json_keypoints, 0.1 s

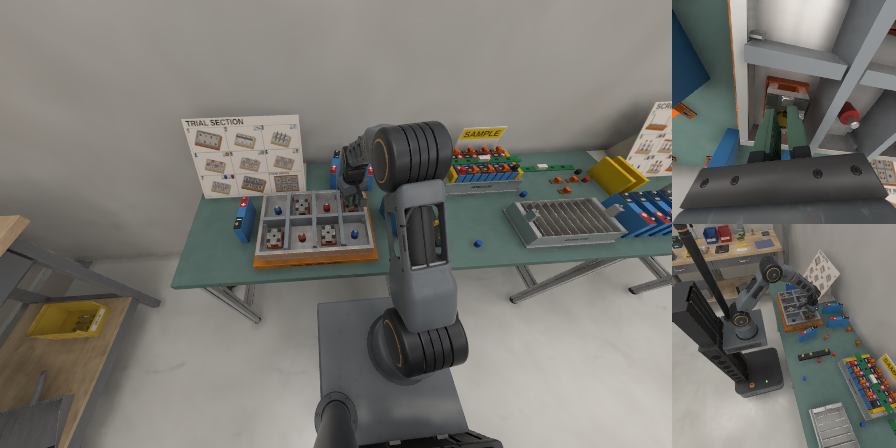R 543 57 93, 0 0 -100, -35 94 0, 12. Base. Head -5 56. Camera 11 161 718, 56 -5 -83, -9 -100 0
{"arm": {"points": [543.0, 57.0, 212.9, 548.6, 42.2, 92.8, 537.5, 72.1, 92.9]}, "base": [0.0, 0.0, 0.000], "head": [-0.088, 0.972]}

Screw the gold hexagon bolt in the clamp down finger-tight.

{"arm": {"points": [542.7, 56.6, 213.9, 550.0, 37.0, 93.9, 535.3, 76.1, 93.9]}, "head": [-0.089, 0.970]}
